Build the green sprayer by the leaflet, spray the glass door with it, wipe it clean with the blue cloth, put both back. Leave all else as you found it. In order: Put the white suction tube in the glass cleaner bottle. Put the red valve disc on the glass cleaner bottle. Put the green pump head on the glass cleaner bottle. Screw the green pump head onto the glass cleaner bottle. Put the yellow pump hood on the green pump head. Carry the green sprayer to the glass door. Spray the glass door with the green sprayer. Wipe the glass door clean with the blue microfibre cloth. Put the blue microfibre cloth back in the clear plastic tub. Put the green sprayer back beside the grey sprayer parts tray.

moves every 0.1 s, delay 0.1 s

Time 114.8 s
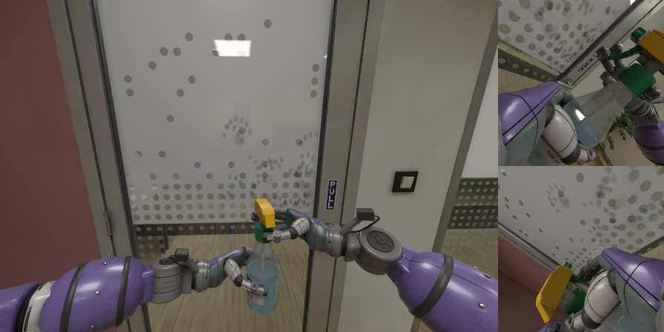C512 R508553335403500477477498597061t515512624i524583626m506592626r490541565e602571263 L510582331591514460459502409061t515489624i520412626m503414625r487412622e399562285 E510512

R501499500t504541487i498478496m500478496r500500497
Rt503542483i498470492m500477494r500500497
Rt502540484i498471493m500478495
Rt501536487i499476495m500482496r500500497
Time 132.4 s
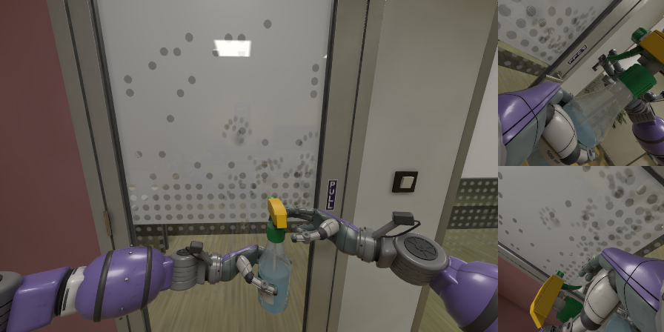C512 R525553336401500490490498599079t515500624i523594626m506593625r490540566e610568254 L517582331585514449448503415061t514489624i521411627m504414625r487412622e406561292 E510512

R520503500500503489500 L498500499
R515503499500505484500 L489504498500497500500
R512504498499506483500 L480509496500493500500
R510504498499506482500 L471513494500490500500
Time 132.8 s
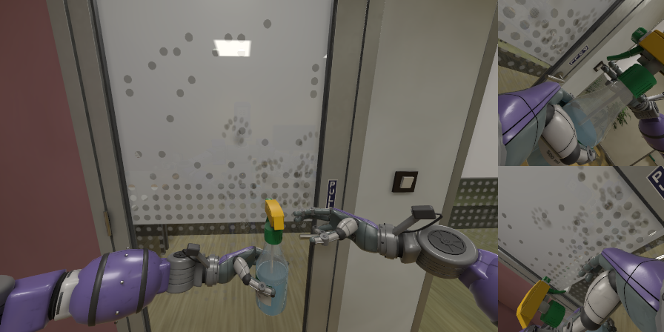C512 R534555337401516494494500600079t515500624i523594626m506593625r490540566e614563249 L514583330586514451451503413061t514489624i521411627m504414625r487412622e404562291 E510512

R509504498499506481500 L466515493500489500500
R510505498499506481500 L464517493499488500500
R509505498499505482500 L465516492499488500500t505451483i500522499r501508500
R510506498499505481500 L465517492500488500500
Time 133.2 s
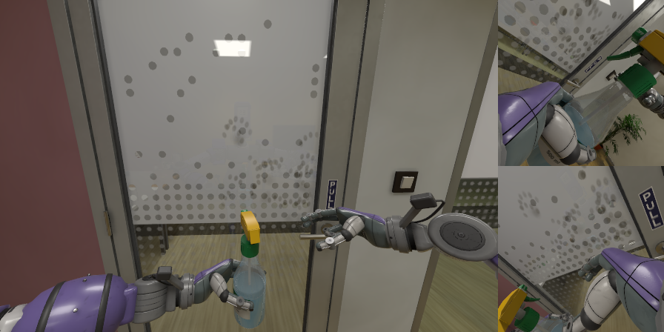C512 R538558336409541502503502600079t515500624i523594626m506593625r490540566e618551247 L501590328593513466465502406061t514489624i521411627m504414625r487412622e394565279 E510512

R509505498499506481500 L464517492500488500500
R509505498500506481500 L465517492499488500500t505451484i500520500
R508506498500506481500 L465516492499488500500
R508506498499506481500 L465517493500488500500
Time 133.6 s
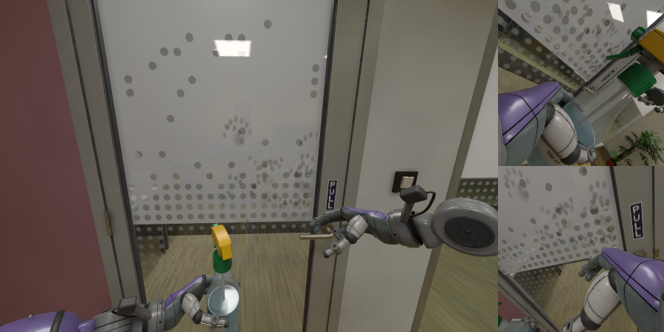C512 R542561336423563508511500599079t515500624i523594626m506593625r490540566e619544246 L487597326598514483482501402061t515489624i521412627m504414625r487412622e385568264 E510512

R508506498499506481500 L465516493500488500500
R508506499499506481500 L465517493500488500500
R508507498499506481500e496487507 L465516492500488500500e490490478
R508507498499506482500 L466516493500488500500
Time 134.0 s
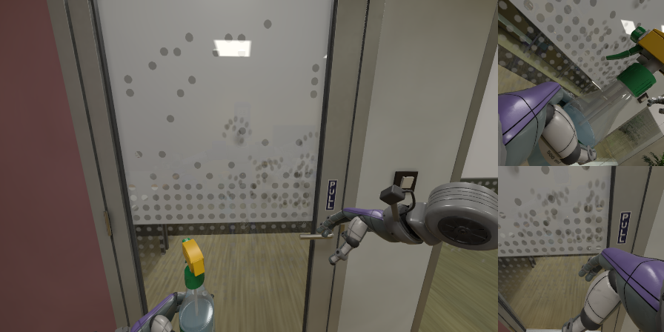C512 R546565335443581514520498598079t515500624i524594626m506593625r490540566e618540247 L472604324599514500499501400061t515489624i521412627m504414625r487412622e380568251 E510512

R508507498499505482500 L467516493500488500500
R507507499499505481500 L471514494500490500500
R507507499499506481500 L476511495500492500500
R507508499499506481500 L487505498500495499500
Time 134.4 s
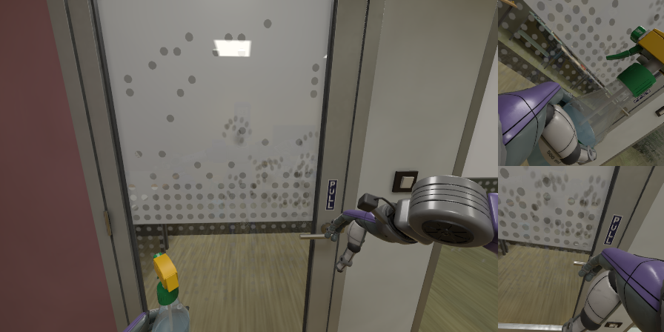C512 R551568335467593516526493596079t515500624i524594626m506593625r490540566e616535251 L459610321598514515515501401061t515489624i521412627m504414625r487412622e377563246 E510512

R508508499499506481500 L495502499
R508508499499506482500
R507507499499505484500e489491514
R505506499499504486500e490491512
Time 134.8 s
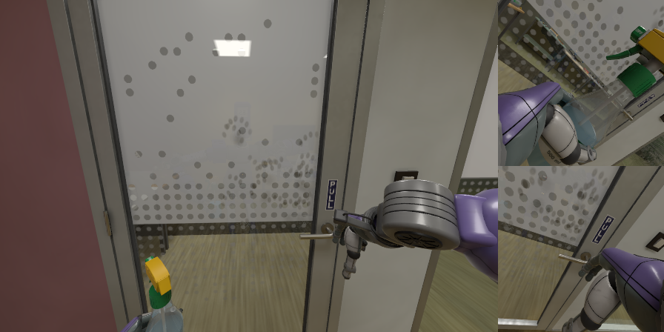C512 R555571334493598517532486594079t515500624i524594626m506593625r490540566e612532257 L457611321597513518518501402061t515489624i521412627m504414625r487412622e377562245 E510512

R504504499500503490500
R502502499500502494500 L500499500499500501500
hold
hold
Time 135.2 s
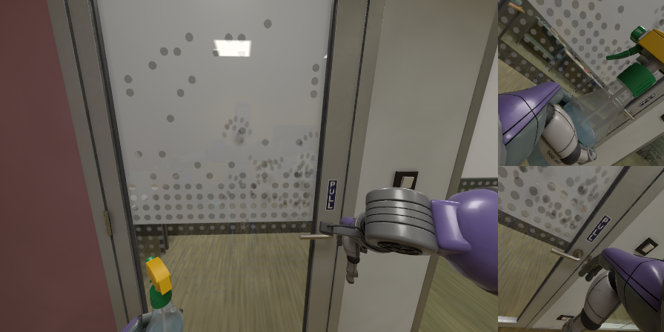C512 R557573334506598517534482593079t515500624i523594626m506593625r490540566e609530260 L457611321597514518518500402061t515489624i521412627m504414625r487412622e377562245 E510512

R500500500
hold
hold
hold
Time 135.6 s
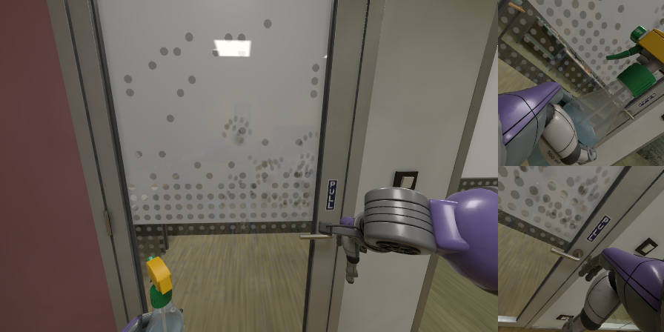C512 R557573334506598516534482593079t515500624i524594626m506593625r490540566e609530261 L457611321597514518518500402061t515489624i521412627m504414625r487412622e377561245 E510512

Rt500497500i500504500m500502500r500499505
Rt500493500i499508500m499506501r499501525
Rt500490499i498508499m499510500r498527550
Rt500491499i498507499m498510500r497554548
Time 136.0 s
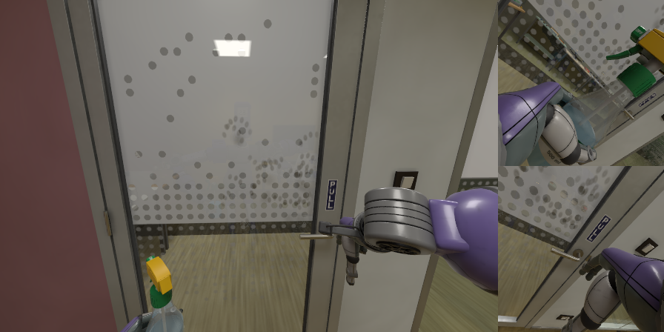C512 R557573334506598516533482593089t515495624i523600626m505598626r490539584e609530261 L457611321597514518518500402061t515489624i521412627m504414625r487412622e377561245 E510512

Rr498562526
Rr500535506
Rm500501500r500516498 Lt506451483
Rr500507499
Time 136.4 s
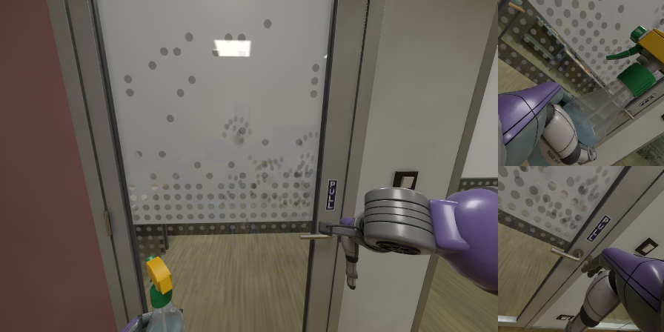C512 R557573334506598516533482593096t515488623i521605624m504606625r488600623e609530261 L457611321597514518518500402061t515489624i521412627m504414625r487412622e377561245 E510512

Rr500506499
hold
hold
E500501
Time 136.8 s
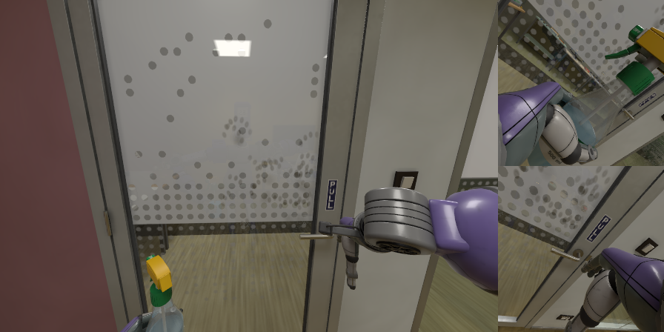C512 R557573334506598516534482593096t515488623i521605624m504606625r488607622e609530261 L457611321597514518518500402061t517489624i521411627m504414625r487413622e377561245 E510512

E495516
Lt503451484i500522500r501507499 E487545
E478579
E471605
E468614
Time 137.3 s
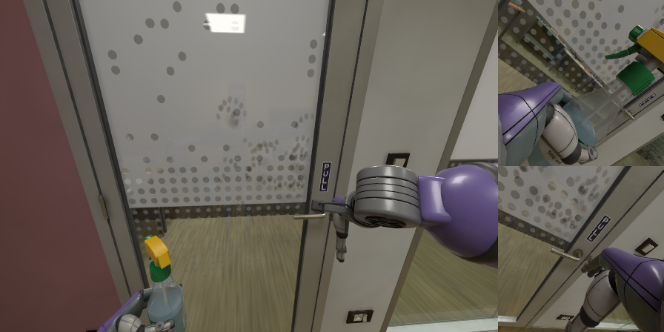C520 R553570336506598517530482594096t515488623i521605624m504606626r488607622e607527265 L453608319597514521522500402061t517489624i521411627m504414625r487413621e376558241 E508520

E471603
E480572
hold
hold
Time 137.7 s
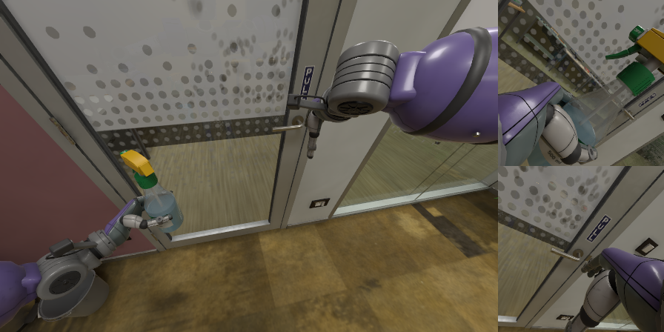C545 R539560344504598517519482597096t515488623i521605624m504606626r488607622e602518279 L443599316594514532533500406061t517489624i521411627m504414625r487413621e375549229 E501545

hold
hold
hold
Lt502451483r500508500
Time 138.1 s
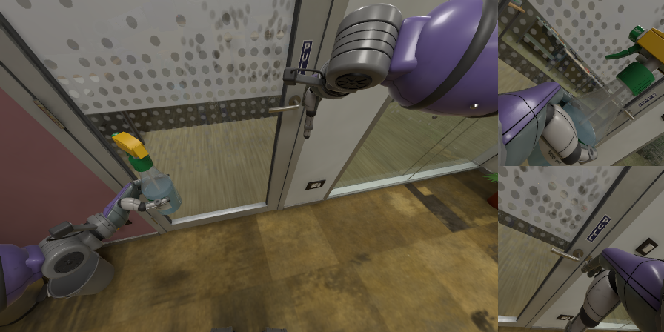C548 R538559345503598517517482597096t515488623i521605624m504606625r488607622e601516282 L442598316593514534534500406061t517489624i521411627m504414625r487413621e376548227 E500548

hold
B500499499
B501497495
B503493489
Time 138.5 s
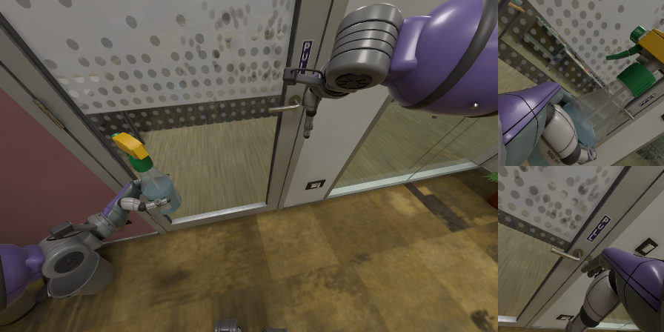C548 R538559345504598517517482597096t515488623i521605624m504606626r488607622e601516282 L442598316593514534534500406061t515489624i521411627m504414625r487412621e376548227 E500548

B506489483
B508484477
B509480470
B511477464
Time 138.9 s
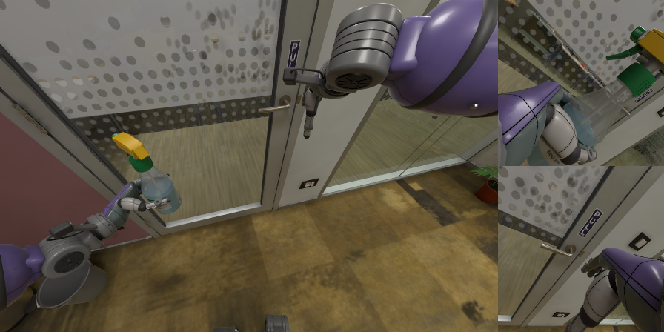C548 R538559345504598517517482597096t515488623i521605624m504606626r488607622e602516282 L442598316593514534534500406061t515489624i521411627m504414625r487412621e376548228 E500548

B512473459
B514470455
B515467450
B516465446
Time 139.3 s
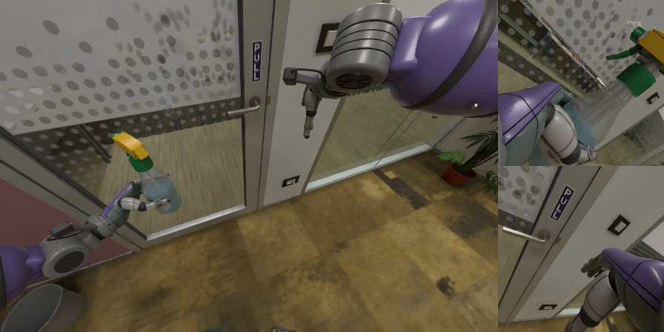C548 R538559345504598517517482597096t515488623i521605624m504606625r488607622e602516282 L442598316593514534534500406061t515489624i521411627m504414625r487412621e376548228 E500548

B516463443
B517461440
B518459438
B518458436
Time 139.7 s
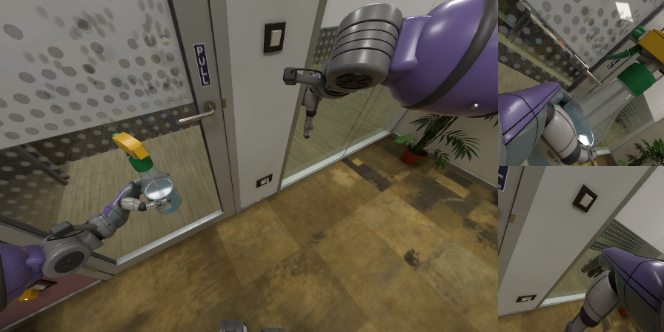C548 R538559345504598517517482597096t515488623i521605624m504606626r488607622e602516282 L442598316593514534534500406061t515489624i521411627m504414625r487412621e376548227 E500548

B518459438
B518458436
B518459437
B517461440
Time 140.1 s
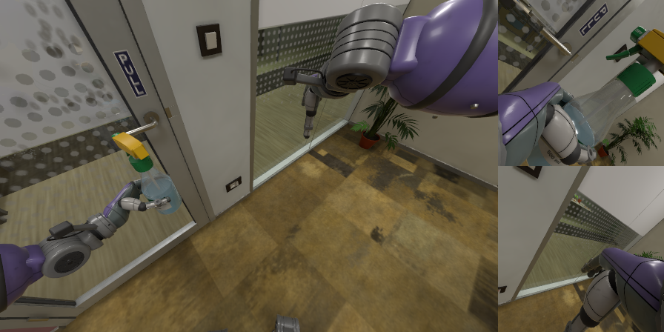C548 R538559345504598517517482597096t515488623i521605624m504606626r488607622e602516282 L442598316593514534534500406061t515489624i521411627m504414625r487412621e376548228 E500548

B517462443
B516464445
B515467449
B514469453
